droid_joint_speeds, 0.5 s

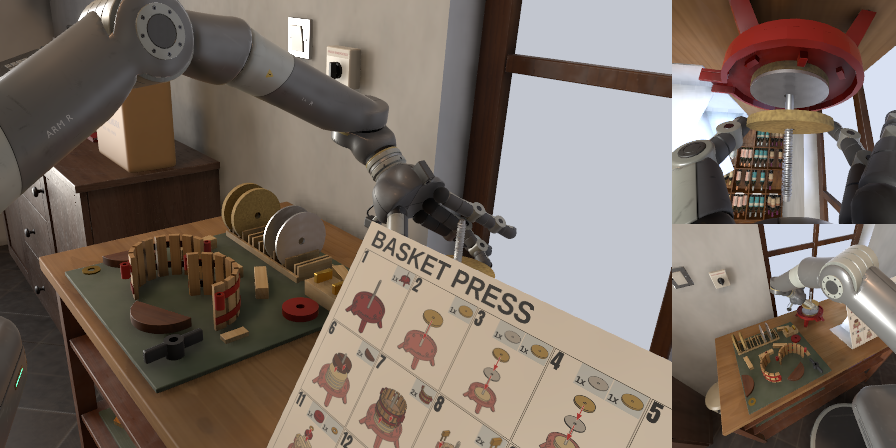R joints -44 55 -16 63 -64 89 -4, 725 213 928, 32 -69 -65, 90 43 0, 105, tips 0 -58 176, 30 126 155, 0 71 179, -30 126 156. Torso joints 671. Base. Camera 345 -508 1316, 25 89 -38, 97 -26 3

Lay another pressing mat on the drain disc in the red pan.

[0.01, 0.10, 0.02, 0.01, 0.02, -0.09, 0.12, 0.40, 0.000, 0.000, 0.000, 0.000, 0.000, 0.000, 0.000, 0.000, 0.000, 0.000, 0.000, 0.000, 0.000, 0.000, 0.000, 0.000]
